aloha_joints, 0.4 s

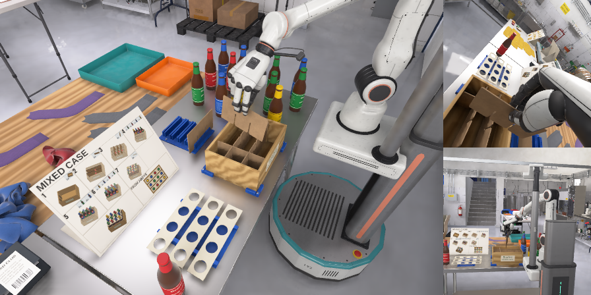R joints -23 -6 125 37 50 -105, 443 303 258, 12 8 -99, 17 98 10, 0, tips 21 57 176, 33 76 178, 10 76 178, -14 60 79, -31 59 72. Torso joints 521. Base. Camera 137 1034 859, 34 -61 -71, -88 -48 0
[-0.398, -0.105, 2.174, 0.649, 0.879, -1.832, 0.00, 0.021, 0.057, 0.176, 0.033, 0.076, 0.178, 0.010, 0.076, 0.178, -0.014, 0.060, 0.079, -0.031, 0.059, 0.072, 0.521, 0.000, 0.000, 0.000]

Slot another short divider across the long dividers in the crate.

[-0.398, -0.094, 2.190, 0.619, 1.006, -2.018, 0.00, 0.024, 0.081, 0.167, 0.030, 0.063, 0.173, 0.008, 0.064, 0.172, -0.014, 0.060, 0.079, -0.031, 0.059, 0.072, 0.522, 0.000, 0.000, 0.000]
